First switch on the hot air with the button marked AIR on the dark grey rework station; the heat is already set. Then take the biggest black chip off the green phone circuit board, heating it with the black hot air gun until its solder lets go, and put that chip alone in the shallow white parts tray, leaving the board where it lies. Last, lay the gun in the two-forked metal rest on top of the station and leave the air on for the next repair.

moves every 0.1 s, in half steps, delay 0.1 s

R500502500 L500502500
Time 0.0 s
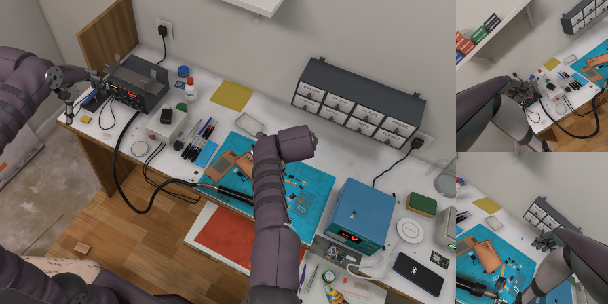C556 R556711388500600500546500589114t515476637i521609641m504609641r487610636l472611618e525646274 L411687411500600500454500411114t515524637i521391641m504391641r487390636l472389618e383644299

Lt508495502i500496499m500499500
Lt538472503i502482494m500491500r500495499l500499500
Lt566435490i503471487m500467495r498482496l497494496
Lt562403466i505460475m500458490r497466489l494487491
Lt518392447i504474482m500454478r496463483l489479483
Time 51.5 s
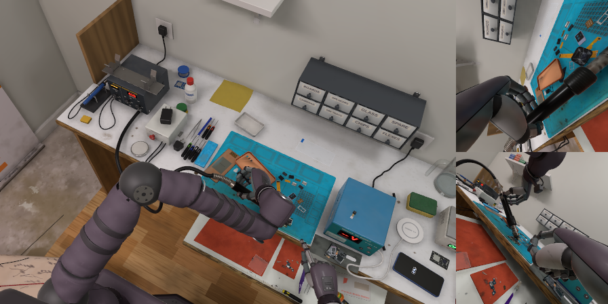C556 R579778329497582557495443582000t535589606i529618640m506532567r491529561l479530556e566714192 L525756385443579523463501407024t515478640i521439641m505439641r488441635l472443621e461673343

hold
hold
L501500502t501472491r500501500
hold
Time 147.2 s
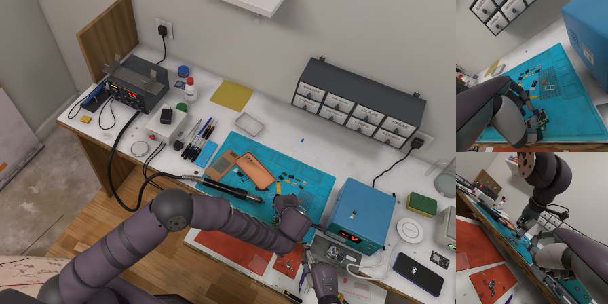C556 R579777329496581558495442581000t535589606i529617640m506532567r491529561l479530556e565718191 L566780370500600500489500401001t517472622i517446623m507465572r491466563l478466556e478683333

L502462524511520507500
L501454537515528510500
L498452548518534510500
L490460559519536512500
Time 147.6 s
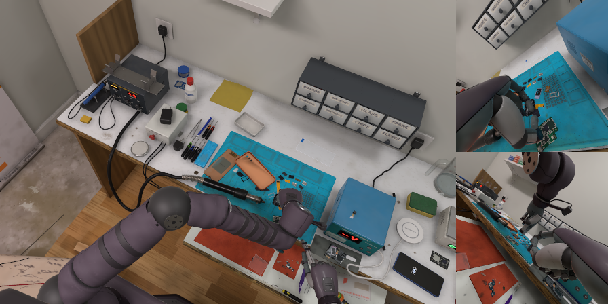C556 R579777329496581558495442581000t535589606i529617640m506532567r491529561l479530556e565718191 L566773374496600507477506403001t517472622i517446623m507465572r491466563l478466556e476681333

L486468566519538512500
L482476573520540511500
L476484579521540513500
L476488581521540513500
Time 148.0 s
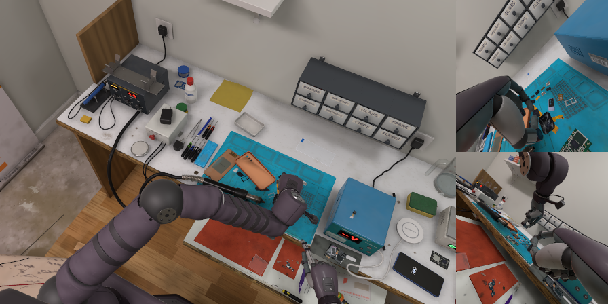C556 R579777329496581558495442581000t535589606i529617640m506532567r491529561l479530556e565718191 L564767386492598520455514412001t517472622i517446623m507465572r491466563l478466556e472677335

L473490581521540513500
L474488582520540511500t500497498m500499499r500500499l500500499
L471490582519542512500e459492538
L473490581519542512500m500499498e459496540
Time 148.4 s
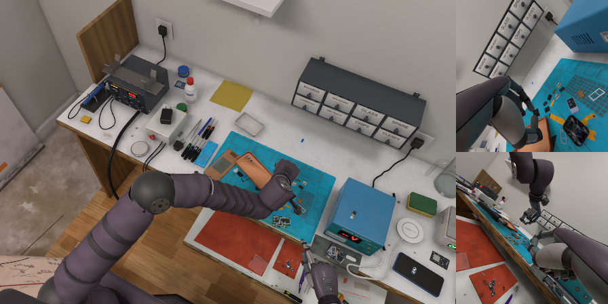C556 R579777329496581558495442581000t535589606i529617640m506532567r491529561l479530556e565718191 L560765400491593534435520427001t517471621i517446623m507464571r491466562l478466556e467675340

L472490583521540513500
L472494586521540513500
L468496593520540511500
L465504599519540512500
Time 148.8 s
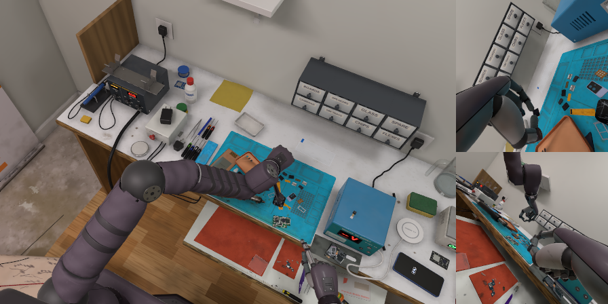C556 R579777329496581558495442581000t535589606i529617640m506532567r491529561l479530556e565718191 L556762415493588548418522447001t517471621i517446623m507464570r491466562l478466556e461675346

L463510607520540511500
L462516613520542511500
L459518617520542511500
L457520620519542512500e424584588
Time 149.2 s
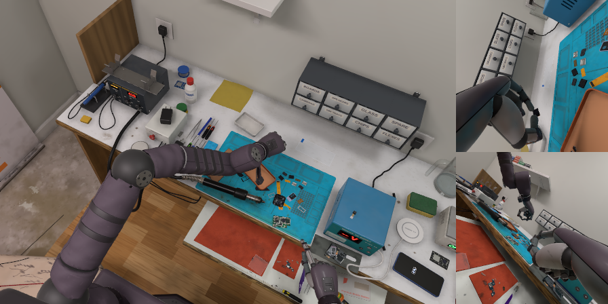C556 R579777329496581558495442581000t535589606i529617640m506532567r491529561l479530556e565718191 L551763433499581559406520471001t517471621i517446623m507464570r491466562l478466555e453680356

L455520621520540514500e423598587
L456520623520540511500
L457520620519538509500
L461524611518536508500
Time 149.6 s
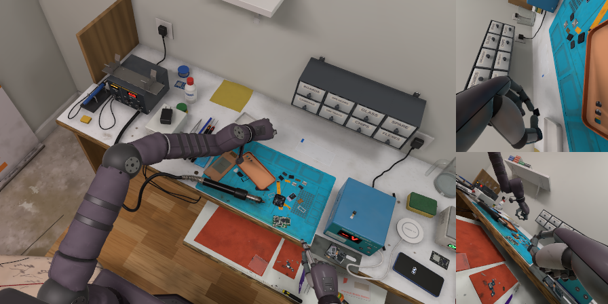C556 R579777329496581558495442581000t535589606i529617640m506532567r491529561l479530556e565718191 L544766453507574567401514496001t517471621i517446623m507464570r491466562l478466555e441694370

L469530597517532509500e494586525
L477536580513526506500e514574513
L487538565510520506500
L493538551509516504500
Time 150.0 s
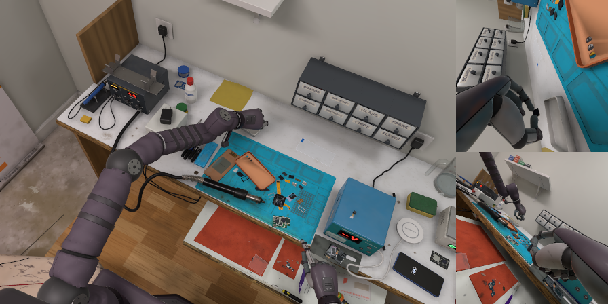C556 R579777329496581558495442581000t535589606i529617640m506532567r491529561l479530556e565718191 L540770470516569571401508515001t517471621i517446623m507464570r491466562l478466555e439709375

L495536540508512502500
L497528527505508501500e530544496
L498520520e525532495
L502510511503502501500
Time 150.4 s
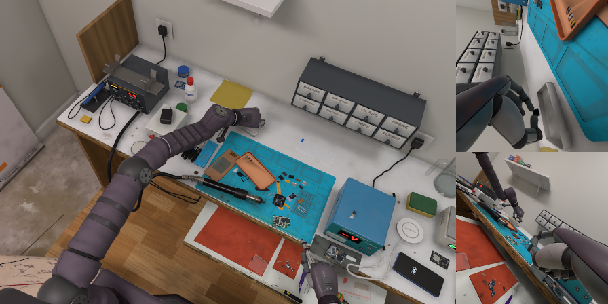C556 R579777329496581558495442581000t535589606i529617640m506532567r491529561l479530556e565718191 L539776476520566572403506522001t517471621i517446623m507464570r491466562l478466555e444720375

hold
hold
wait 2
L497508502
L497514502
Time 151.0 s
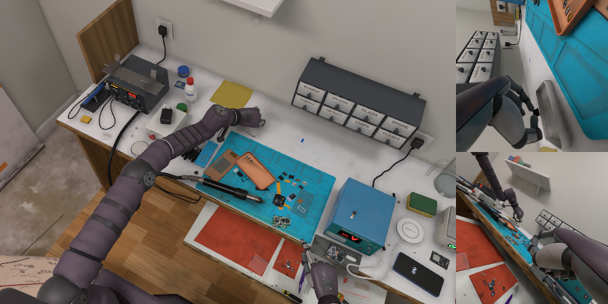C556 R579777329496581558495442581000t535589606i529617640m506532567r491529561l479530556e565718191 L539776477520565573403505523001t517471621i517446623m507464570r491466562l478466555e446722375

L495520503
L497524502
L497526502
L497528499t501498500i501504498r500500499
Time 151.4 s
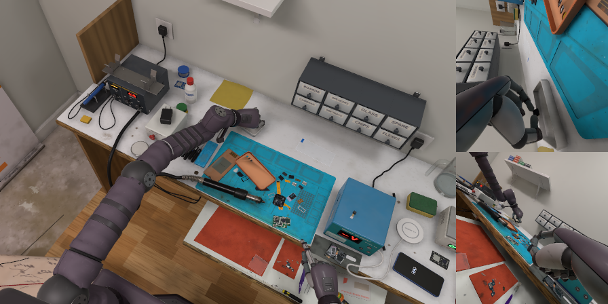C556 R579777329496581558495442581000t535589606i529617640m506532567r491529561l479530556e565718191 L539779478520565573403505522001t517471621i517446623m507464570r491466562l478466555e446724375

L498522501
L498516501
L498512501
L500510500
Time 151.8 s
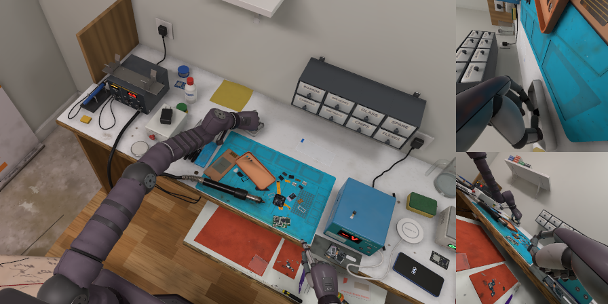C556 R579777329496581558495442581000t535589606i529617640m506532567r491529561l479530556e565718191 L538782478520565573403505522001t517471622i517446623m507464570r491466561l478466555e446726375

hold
hold
hold
Lt500498499i500503499
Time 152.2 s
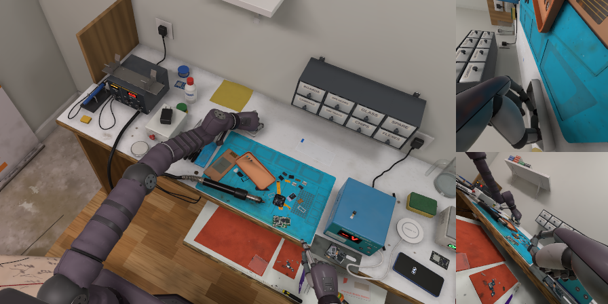C556 R579777329496581558495442581000t535589606i529617640m506532567r491529561l479530556e565718191 L538783478520565573403505522001t517471622i517446623m507464570r491466561l478466555e447727375

Lt500499500i500501500
Lt500501500i500499500
Lt500504501i500497500
hold
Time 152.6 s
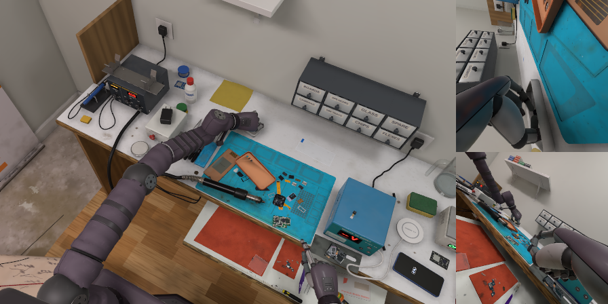C556 R579777329496581558495442581000t535589606i529617640m506532567r491529561l479530556e565718191 L539783477520565573403505522002t517472622i517446623m507464570r491466561l478466555e447727375

Lt500502500i500497500m500501503r500501503l500501502
Lt500500499
hold
Lm500500504r500501503l500501503
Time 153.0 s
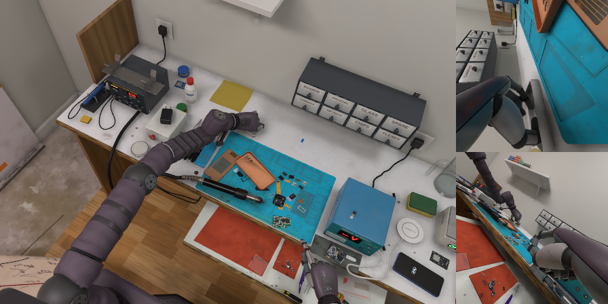C556 R579777329496581558495442581000t535589606i529617640m506532567r491529561l479530556e565718191 L538783478520565573403505522006t517474622i517442623m507465572r491467564l478467557e447727375

L498500501m500500505r500501505l500501504
L498496501m500500505l500501504
L498490501m500500504r500500503
L500484500r500500502
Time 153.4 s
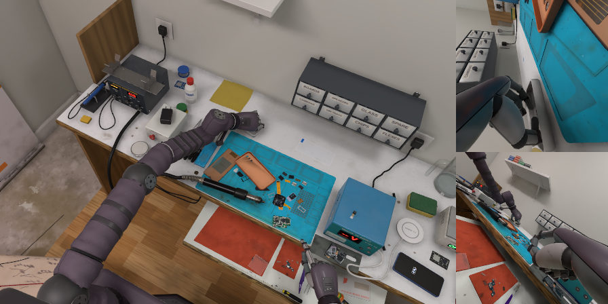C556 R579777329496581558495442581000t535589606i529617640m506532567r491529561l479530556e565718191 L538783478520565573403505522006t517474621i517442623m507465578r491468568l478468561e447727375

L499474498l500500501
L497466495497498499500
L490454483495494499500
L484444468491488496500
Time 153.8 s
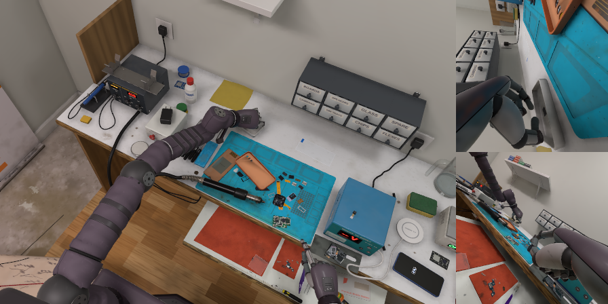C556 R579777329496581558495442581000t535589606i529617640m506532567r491529561l479530556e565718191 L538778477520566573403505522006t517474621i517442623m507465579r491468570l478468563e446723375

L476436451488482495500
L474436443485480495500
L476446447485482495500
L481460460488486495500
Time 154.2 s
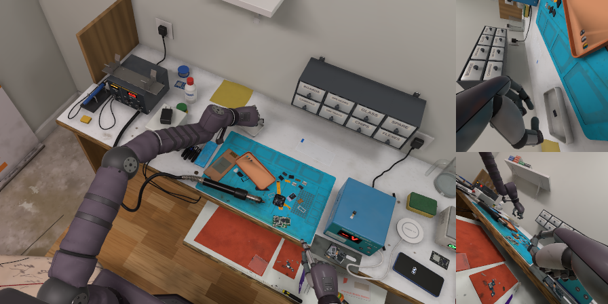C556 R579777329496581558495442581000t535589606i529617640m506532567r491529561l479530556e565718191 L534768470515570570401509512006t517474621i517442623m507465579r491468570l478468563e437707376

L489478477
hold
hold
hold
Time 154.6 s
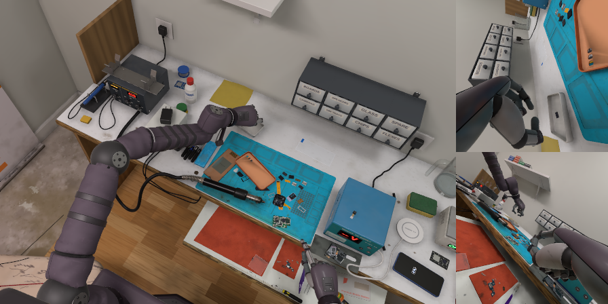C556 R579777329496581558495442581000t535589606i529617640m506532567r491529561l479530556e565718191 L532764465513572568401511507006t517474621i517442623m507465579r491468570l478468563e432699375

hold
Lt500500502i499498502m500500501
L498502501t500508510i499490508m499499513r500501506l500501501
Lt500526518i499470516m497485539r499496531l499504518
Lt501538516i500461515m496452555r497471556l495490549
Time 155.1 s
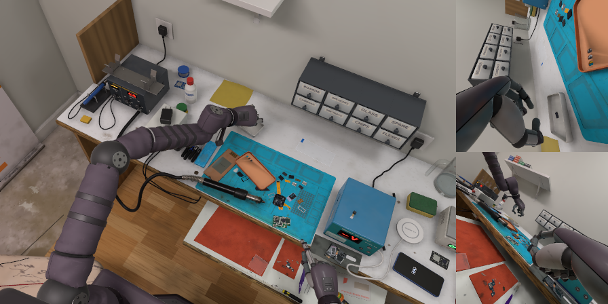C556 R579777329496581558495442581000t535589606i529617640m506532567r491529561l479530556e565718191 L532764465513573568401511507014t517479628i516436629m506465588r491469574l478469564e432699375

Lt501540506i504461508m498437546r495431557l493448559
Lt498526498i506477501m500451520r496429533l494420536
Lm501477503r500453508l498434507
Lm500485499r501481499l502471494
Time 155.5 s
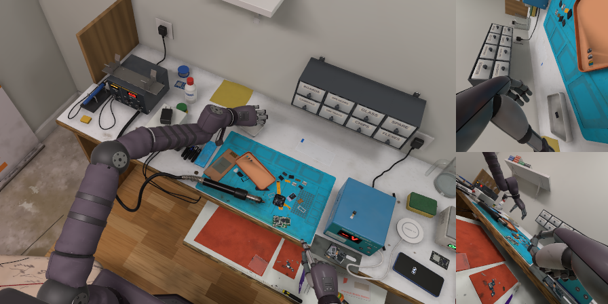C556 R579777329496581558495442581000t535589606i529617640m506532567r491529561l479530556e565718191 L532764465513573568401511507110t516523638i520392641m504403641r487401637l470408625e432699375

Lm500489500l502490495
Ll501495497
L498502497497496499500t500490502i500513500m500512500r500511500l500510499
L494500490496494498500t500489502m500512500
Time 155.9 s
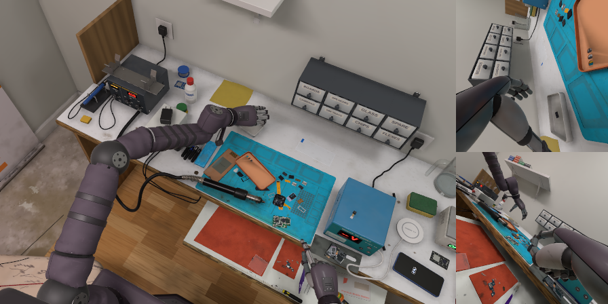C556 R579777329496581558495442581000t535589606i529617640m506532567r491529561l479530556e565718191 L532764465513573568401511507114t515524637i521391640m504391640r488390636l472392620e432699375

L489496477493488495500t500485502i500512500m500512500r500511500l500512500
L481494460488480491500t500490501i500512500m500512500r500511500l500510499
L475490445481472488500i500513500m500512500r500511500l500512500e446474499
L471488434478468485500i500512500m500512500r500511500l500512500e442470497
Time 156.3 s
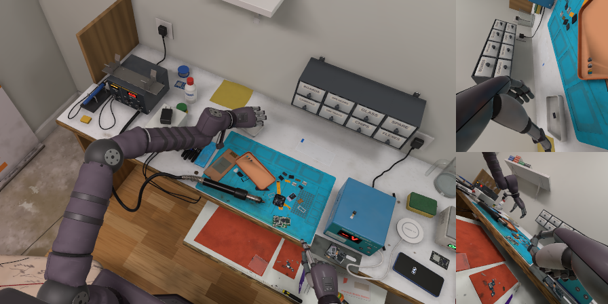C556 R579777329496581558495442581000t535589606i529617640m506532567r491529561l479530556e565718191 L530763461510576565401515498083t515508643i521409641m504410641r488407636l472410621e428698375

L469486430477466484500t500496498i500512500m500512500r500512500l500505500e445466493
L467486427476464482500t500491499i500505500m500505500r500512500l500505500e447468492
L467486427476464482500t500490500i500505500m500505500r500505500l500503500
L467488427474464483500t500489500i500503500m500503500r500504500
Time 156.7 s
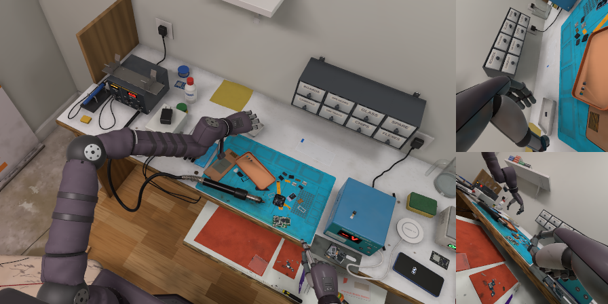C556 R579777329496581558495442581000t535589606i529617640m506532567r491529561l479530556e565718191 L525761449506583555406523476064t515501640i521422641m504421641r488422636l472420621e418693375

L467488427475464485500t500499500m500502500
L465488428475464485500t501490500i500508499m500505499
L465490428475464485500t500497500i500501500m500501500
L465492428474464483500i500501500m500501500
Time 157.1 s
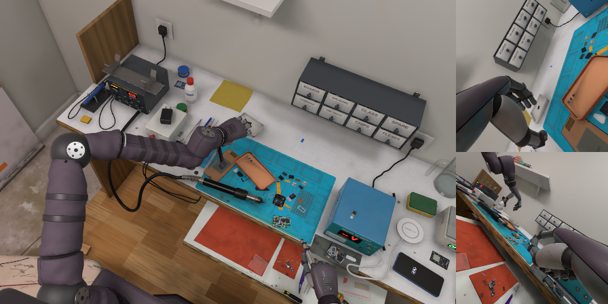C556 R579777329496581558495442581000t535589606i529617640m506532567r491529561l479530556e565718191 L519759436504590544416527453050t515492640i521428640m504426640r488424636l472421621e410688372

L466496430474462483500i500496501m500498501
L467502431475462485500i500498500m500499500
L466508434475464485500
L466512434477464484500
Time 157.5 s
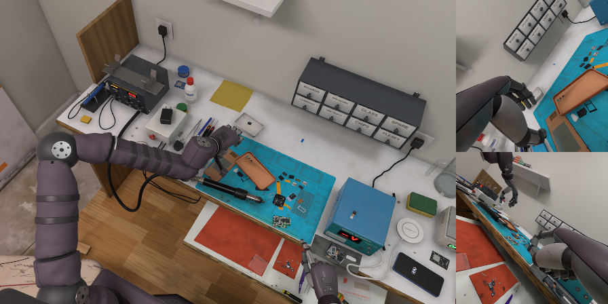C556 R579777329496581558495442581000t535589606i529617640m506532567r491529561l479530556e565718191 L513758423505595531431526432052t515491640i521425641m504425641r488424636l472421621e405683369

L466516434476464482500
L468516433474464483500
L468516438475466485500
L470518441478468485500
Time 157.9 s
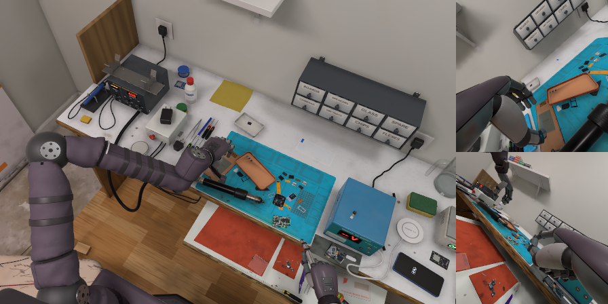C556 R579777329496581558495442581000t535589606i529617640m506532567r491529561l479530556e565718191 L508760411510598519449521416052t515491640i521425640m504425640r488424636l472421621e400680367

L472522449481472488500
L479526459486478492500
L487530473491486496500
L493532483495494499500
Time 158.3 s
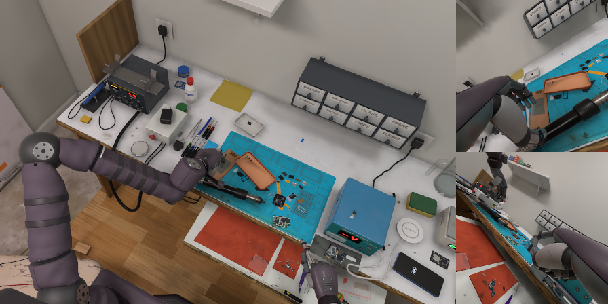C556 R579777329496581558495442581000t535589606i529617640m506532567r491529561l479530556e565718191 L504763402515598510465515408052t515491640i521425640m504425640r488424636l472421621e397679366

L494534490
L494532494
L495530496
L496522498
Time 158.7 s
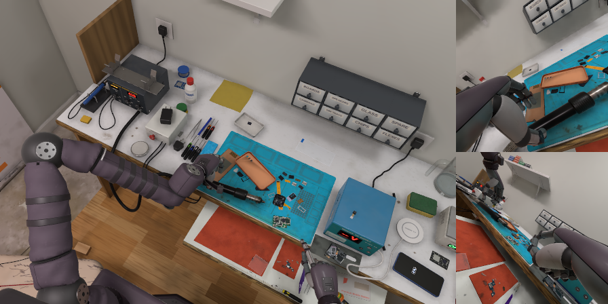C556 R579777329496581558495442581000t535589606i529617640m506532567r491529561l479530556e565718191 L503768400515598509466514407052t515491640i521425640m504425640r488424636l472421621e397682367

L499516498
hold
hold
hold
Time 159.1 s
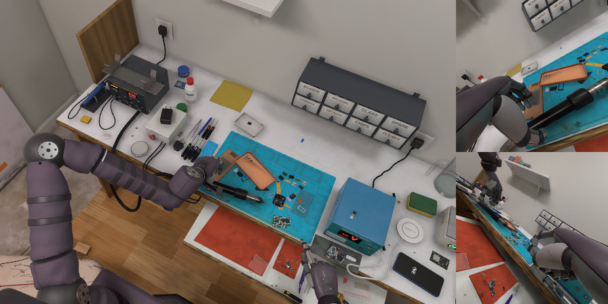C556 R579777329496581558495442581000t535589606i529617640m506532567r491529561l479530556e565718191 L502771400515598509466514407052t515491640i521425640m504425640r488424636l472421621e398683369

L500512500t500496499i500504500m500504500r500504500l500504500
L500522500t500493499m500502499
L498538501t500497500i500503500m500503500
L499544503t500494500i500503500m500501500r500505500l500505500
L499540503t500500501i500504500m500504500r500505500
